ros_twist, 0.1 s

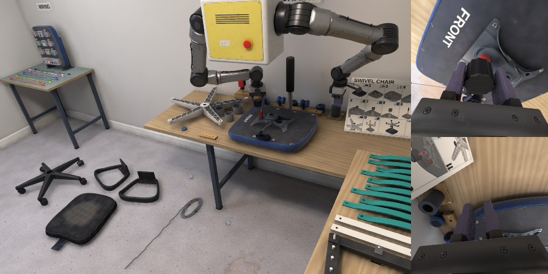R 397 -331 818, -1 0 -100, -100 -2 1, 18. L 274 90 819, -2 1 -100, 49 -87 -2, 43. Base. Camera -1225 -672 1640, 67 53 -52, 55 -82 -14

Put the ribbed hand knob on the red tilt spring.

right_twist: {linear: {x: 0.000, y: 0.000, z: 0.000}, angular: {x: 0.00, y: 0.00, z: 0.00}}
right_gripper: {position: 0.018}
left_twist: {linear: {x: 0.008, y: 0.004, z: -0.003}, angular: {x: -0.04, y: -0.03, z: -0.03}}
left_gripper: {position: 0.039}
cmd_vel: {linear: {x: 0.000, y: 0.000}, angular: {z: 0.00}}
